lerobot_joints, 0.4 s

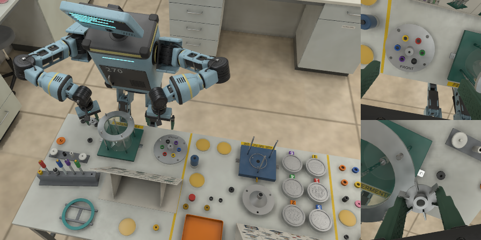R joints 120 29 -106 116 99 -77 46, 387 -93 245, -1 0 -100, 61 -79 0, 40. L joints 141 58 -119 121 -73 83 -123, 388 278 315, 0 0 -100, 0 -100 0, 110. Torso joints 486. Base. Camera 1214 542 1539, -58 -11 -81, -20 98 0
{"right_j1.pos": 120.2, "right_j2.pos": 29.0, "right_j3.pos": -105.9, "right_j4.pos": 115.6, "right_j5.pos": 98.9, "right_j6.pos": -76.8, "right_j7.pos": 46.0, "right_grip.pos": 36, "left_j1.pos": 141.3, "left_j2.pos": 58.1, "left_j3.pos": -119.2, "left_j4.pos": 121.2, "left_j5.pos": -73.0, "left_j6.pos": 82.7, "left_j7.pos": -122.6, "left_grip.pos": 100, "t1.pos": 485.6, "forward.pos": 0.0, "left.pos": 0.0, "turn_left.pos": 0.0}

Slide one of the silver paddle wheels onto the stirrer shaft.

{"right_j1.pos": 121.2, "right_j2.pos": 14.1, "right_j3.pos": -102.0, "right_j4.pos": 108.5, "right_j5.pos": 102.8, "right_j6.pos": -77.5, "right_j7.pos": 53.6, "right_grip.pos": 27, "left_j1.pos": 141.4, "left_j2.pos": 58.2, "left_j3.pos": -119.2, "left_j4.pos": 121.3, "left_j5.pos": -72.9, "left_j6.pos": 82.7, "left_j7.pos": -122.6, "left_grip.pos": 100, "t1.pos": 485.6, "forward.pos": 0.1, "left.pos": 0.0, "turn_left.pos": 0.0}
